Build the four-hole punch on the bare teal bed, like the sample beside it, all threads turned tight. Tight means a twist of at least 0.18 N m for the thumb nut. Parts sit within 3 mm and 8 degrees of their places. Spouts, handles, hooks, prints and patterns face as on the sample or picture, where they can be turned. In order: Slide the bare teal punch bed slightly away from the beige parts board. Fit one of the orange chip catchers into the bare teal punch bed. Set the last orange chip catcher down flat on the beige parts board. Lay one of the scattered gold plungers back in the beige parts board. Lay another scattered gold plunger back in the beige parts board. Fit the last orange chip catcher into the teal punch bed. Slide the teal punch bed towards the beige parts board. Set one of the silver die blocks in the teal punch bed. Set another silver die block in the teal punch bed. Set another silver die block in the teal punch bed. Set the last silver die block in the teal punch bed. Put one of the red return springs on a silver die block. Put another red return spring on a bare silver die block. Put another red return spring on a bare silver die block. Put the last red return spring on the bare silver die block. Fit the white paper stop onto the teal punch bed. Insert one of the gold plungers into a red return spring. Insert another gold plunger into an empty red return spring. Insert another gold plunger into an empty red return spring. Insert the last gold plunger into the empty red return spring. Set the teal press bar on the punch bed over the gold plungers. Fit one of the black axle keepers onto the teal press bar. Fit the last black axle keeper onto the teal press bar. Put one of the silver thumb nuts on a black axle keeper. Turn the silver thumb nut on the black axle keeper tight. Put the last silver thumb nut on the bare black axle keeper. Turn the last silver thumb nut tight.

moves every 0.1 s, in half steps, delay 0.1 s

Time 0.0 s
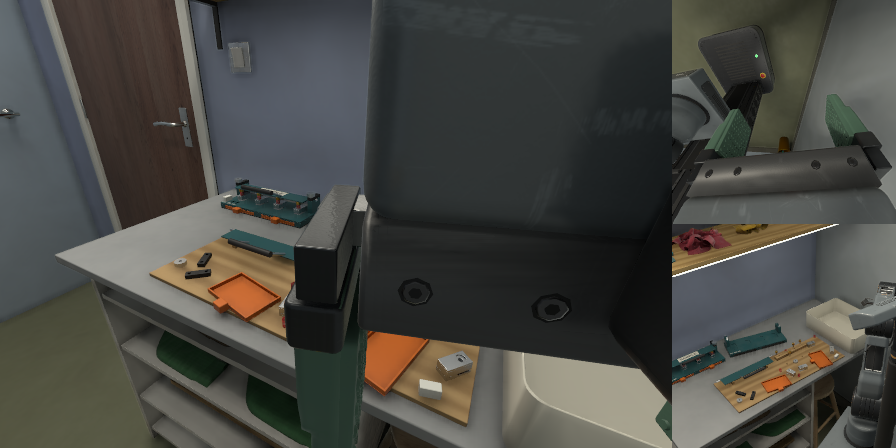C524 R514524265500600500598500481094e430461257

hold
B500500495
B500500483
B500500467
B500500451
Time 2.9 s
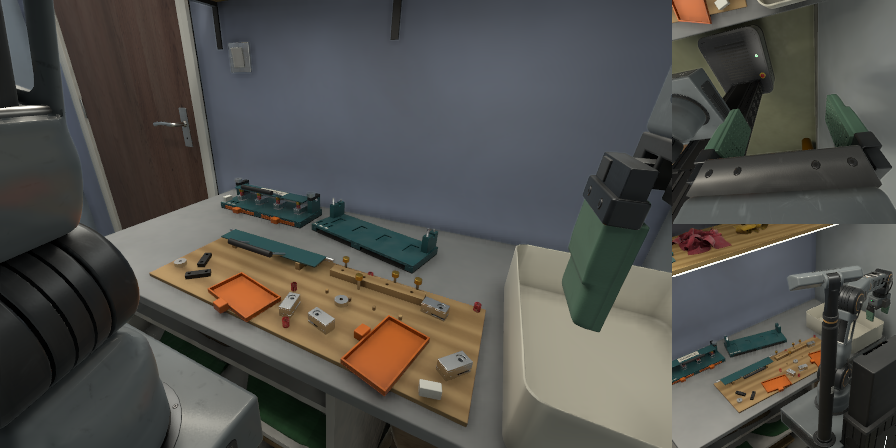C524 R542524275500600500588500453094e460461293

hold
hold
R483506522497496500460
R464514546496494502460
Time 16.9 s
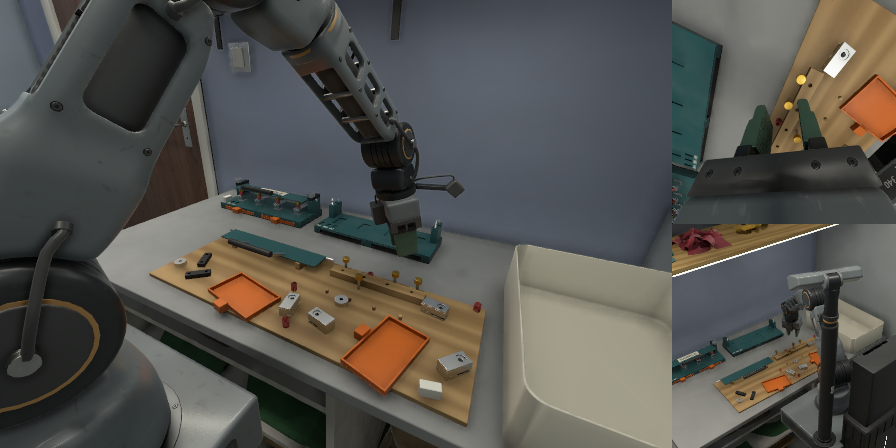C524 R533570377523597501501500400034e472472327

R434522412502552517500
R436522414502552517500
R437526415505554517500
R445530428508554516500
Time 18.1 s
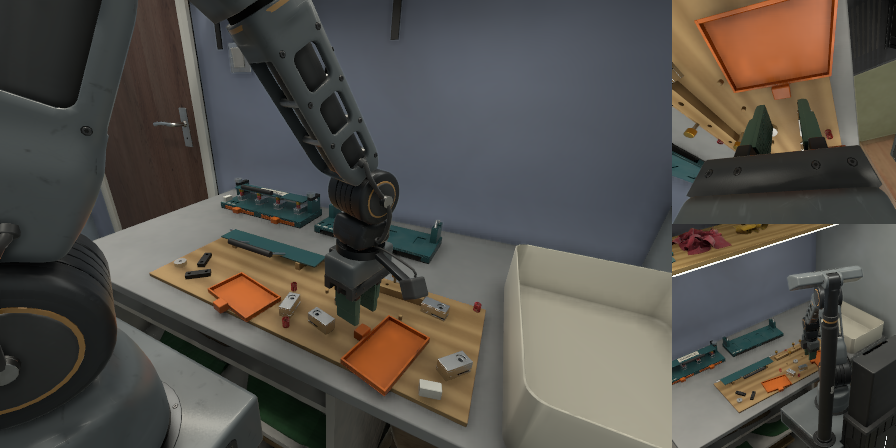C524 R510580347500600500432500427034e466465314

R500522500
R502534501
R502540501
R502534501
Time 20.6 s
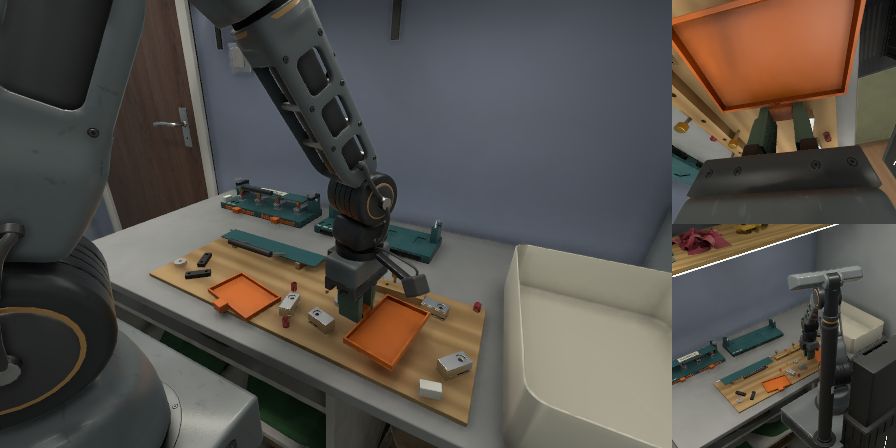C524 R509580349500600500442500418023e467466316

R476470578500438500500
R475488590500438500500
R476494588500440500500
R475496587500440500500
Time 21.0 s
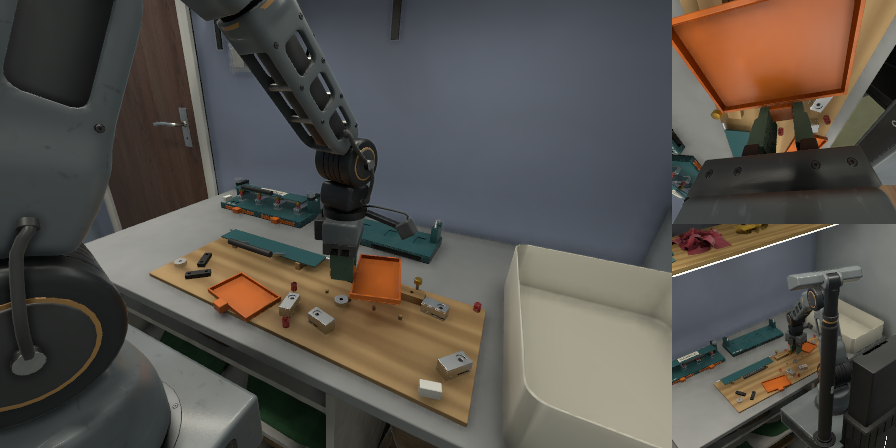C524 R504574366500600500484500401023e463465319

R473496589502440501500
R475496590502438501500
R476496588500440500500
R475496590500440500500
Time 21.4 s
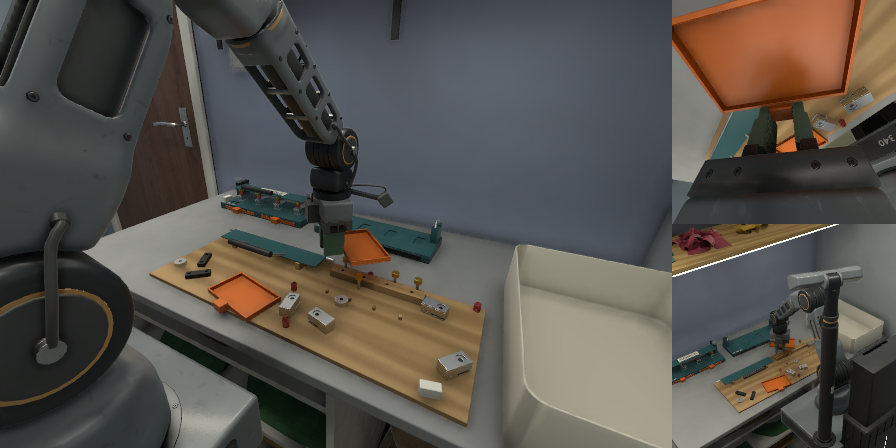C524 R499573385500600499531499405023e463469328

R475498587502440501500
R475502587502440501500
R474512584500440500500
R482542562501440498500
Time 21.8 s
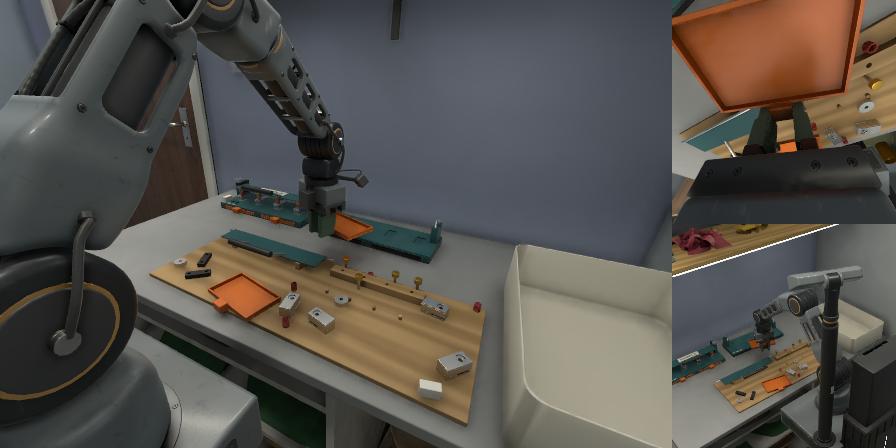C524 R493573404500600499569500428023e463475339

R491570537503444500500
R499574514502464501500
R500560503
R500534497
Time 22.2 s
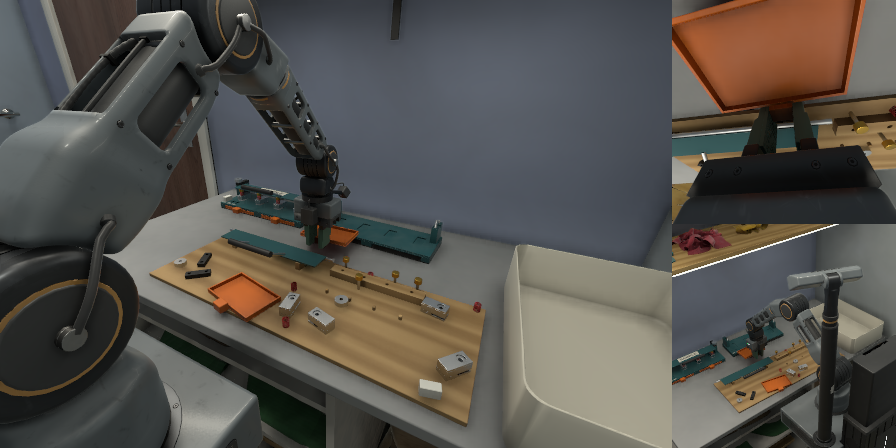C524 R491586412500600499589500455023e464484349

hold
hold
hold
R502494504489500504500
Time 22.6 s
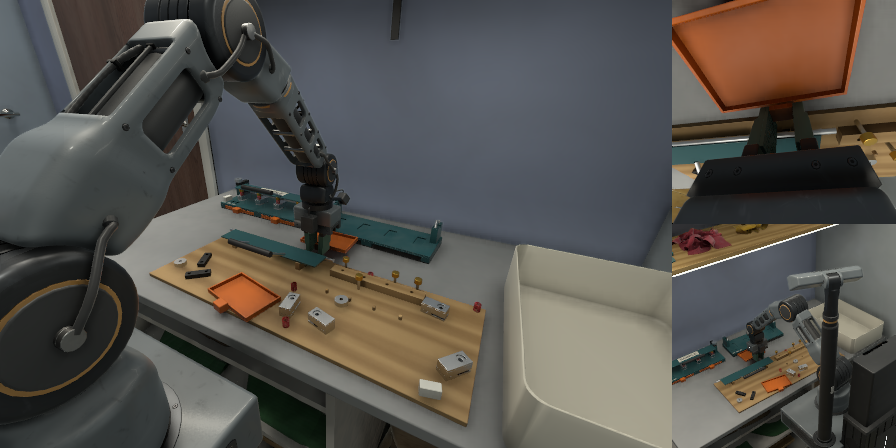C524 R491589411500600500589500454023e465486351

R505488507480500509500
R507486511474500513500
R507486508474500513500
R505488507474500513500
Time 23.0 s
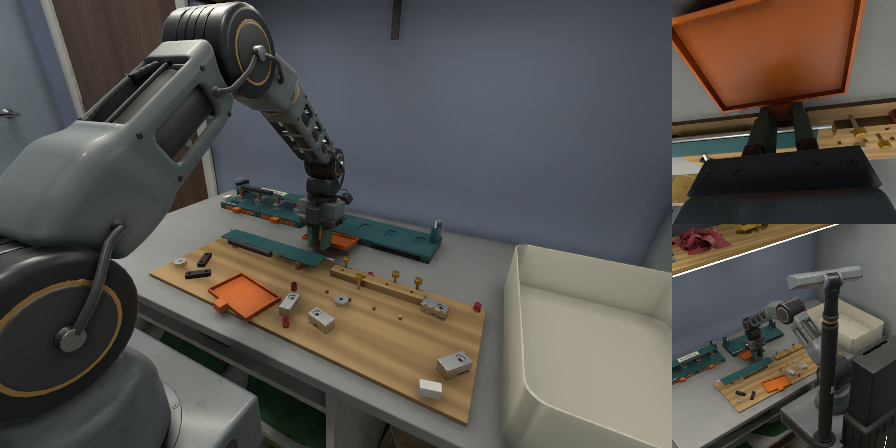C524 R492587413493599485589500454023e467491354

R503490505479502511500
R503494505487502507500
R503498505
R502500504
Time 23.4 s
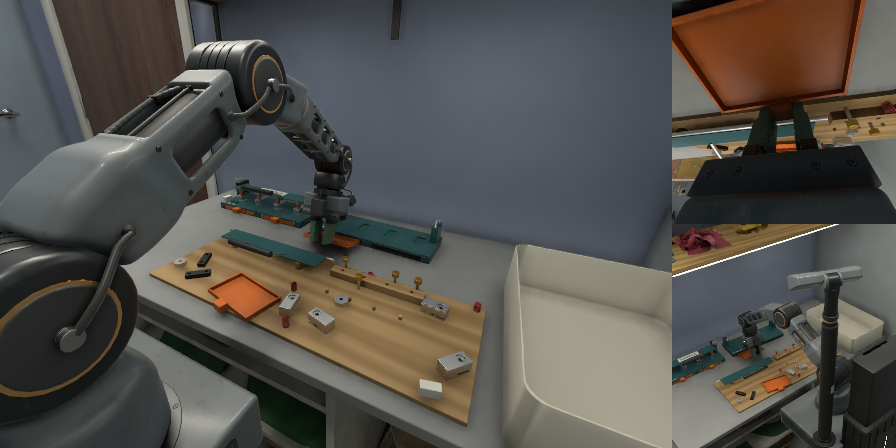C524 R493585414486595472589500454023e469499359

R502498501
R502496501501500498500
R502498501505500497500
R502506501515500491500
R501514498523498487500
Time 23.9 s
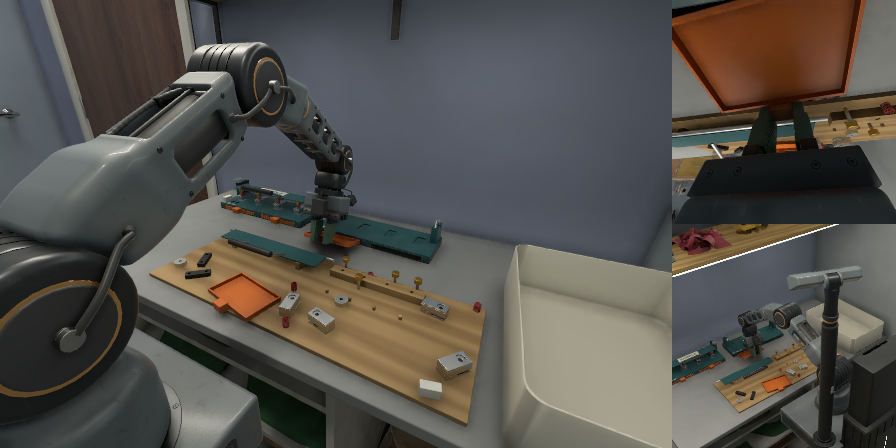C524 R493585414486595473589500453023e469499359

R503520500527498485500
R504520501527500485500
R507518501523500487500
R507516501517502488500
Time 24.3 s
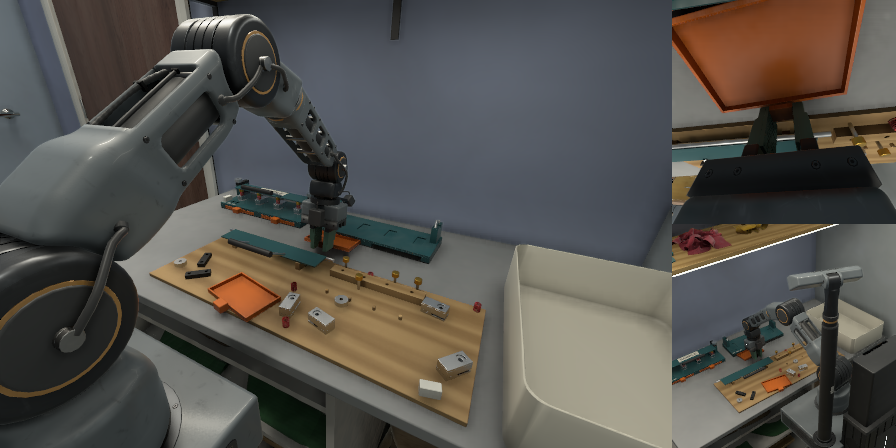C524 R494589414494599490589501454023e468492355

R505510507512504491500
R503504512505506497500
R502500514504508498500
R500500513501508498500
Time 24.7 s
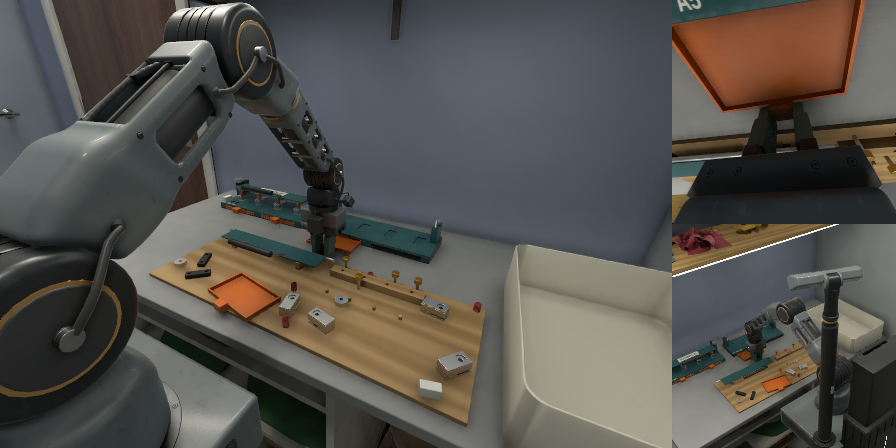C524 R495592416500600499588500453023e467491354

R500498516501508498500
R500500516501506498500
hold
hold
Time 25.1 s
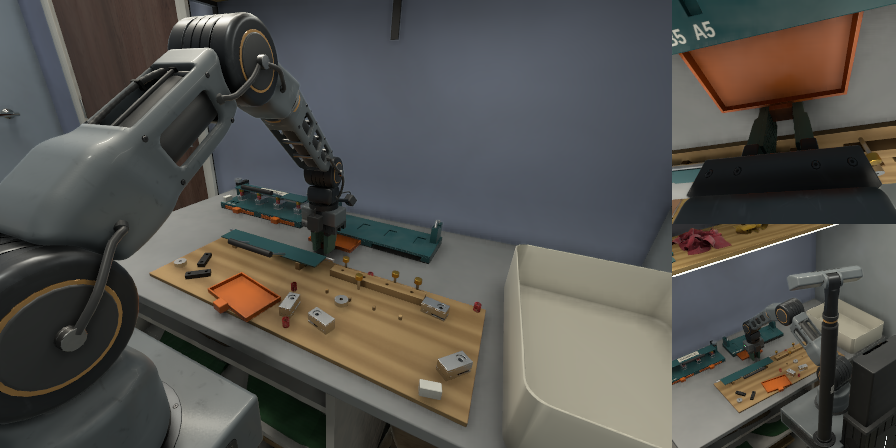C524 R495592419500600499585500448023e467493356

R500498500
hold
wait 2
R507498511
R515498522
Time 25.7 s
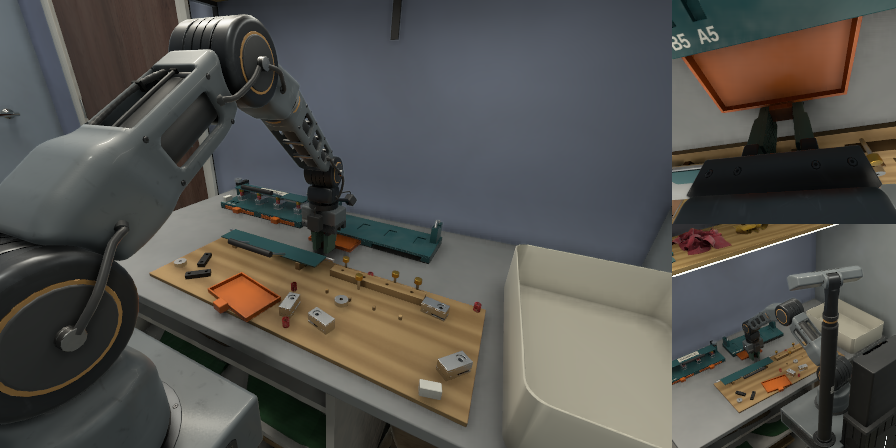C524 R495592419500600499585500447023e467493356

R521500532
R521498535
R521498535
R522498533
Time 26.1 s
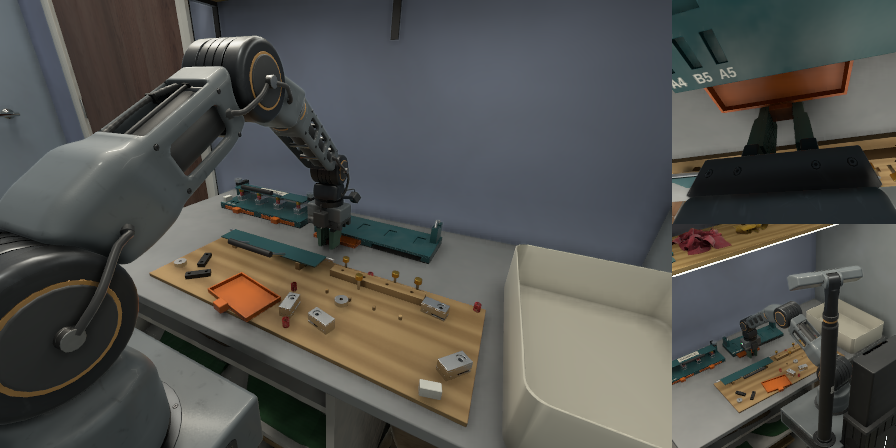C524 R499592425500600499585500447023e469499359

R517498526
R512498520
hold
R503498502
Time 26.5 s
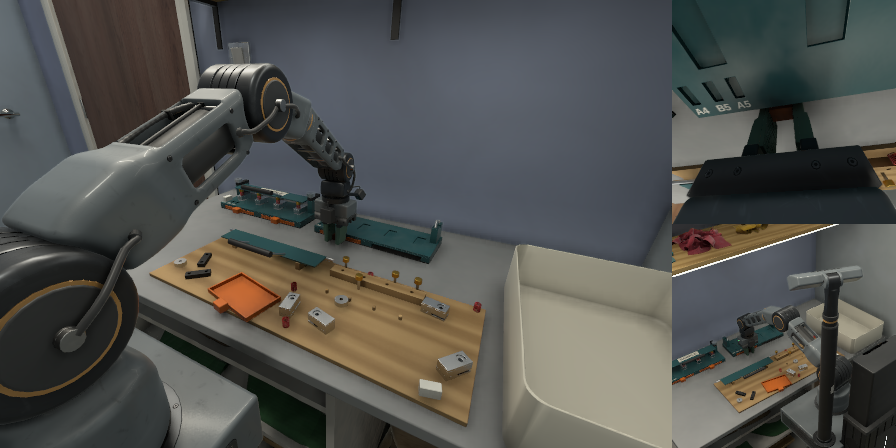C524 R502592431500600499585500447023e471505361

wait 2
R500498500500502500510
R500498500500500500507
R500498500500500500500
hold
